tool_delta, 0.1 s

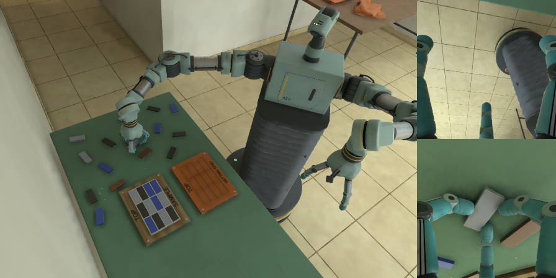R -253 1028 810, 0 100 0, 87 0 -49, 35, tips 0 -27 133, 22 13 132, -21 13 132. L 448 753 480, 0 100 0, -96 0 29, 142, tips 0 82 147, 71 -41 147, -71 -41 147. Base. Camera 1830, 6 76 65, 100 -8 0

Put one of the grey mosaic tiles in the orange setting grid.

R500500500500500500483t500504498i496497498m503498498 L500500500 B500500500
